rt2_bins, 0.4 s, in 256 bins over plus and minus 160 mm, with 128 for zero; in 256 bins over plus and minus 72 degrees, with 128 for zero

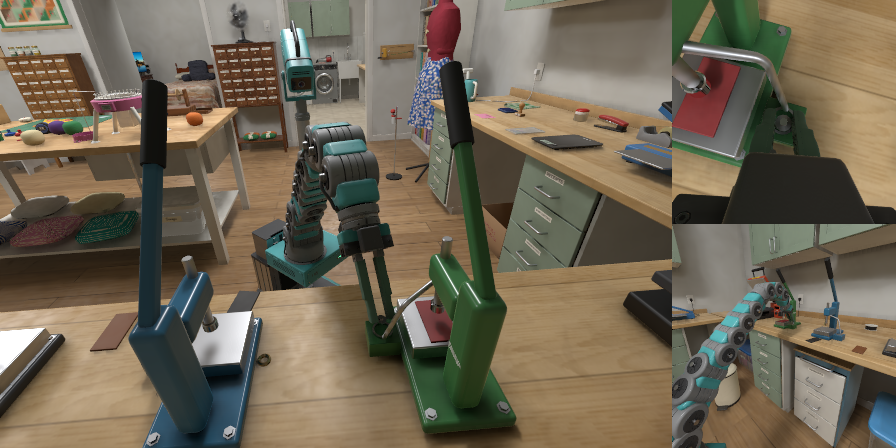R 707 -406 863, 53 -35 -77, -55 -84 0, 16. Camera 908 -711 1237, -59 63 -50, 75 66 -5

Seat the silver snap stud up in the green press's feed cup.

0 129 127 125 128 128 128 255
